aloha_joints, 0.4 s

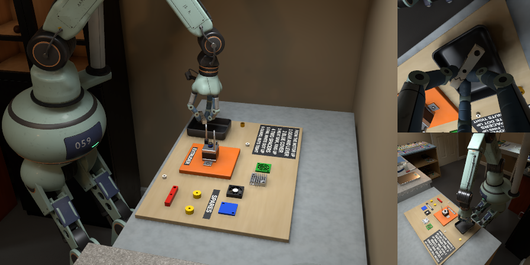R joints -38 30 109 -12 39 -4, 335 267 70, -5 -9 -99, 62 78 -10, 10, tips 0 -17 146, 7 8 143, -9 8 143. Torso joints 251. Base. Camera 1110 -698 717, -56 67 -49, 78 63 -3
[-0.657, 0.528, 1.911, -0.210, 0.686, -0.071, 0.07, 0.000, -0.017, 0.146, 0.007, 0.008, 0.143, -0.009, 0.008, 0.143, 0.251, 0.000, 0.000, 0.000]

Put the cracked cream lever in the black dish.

[-0.650, 0.590, 1.898, -0.222, 0.656, -0.071, 0.00, 0.000, -0.007, 0.142, 0.003, 0.002, 0.140, -0.004, 0.002, 0.140, 0.251, 0.000, 0.000, 0.000]
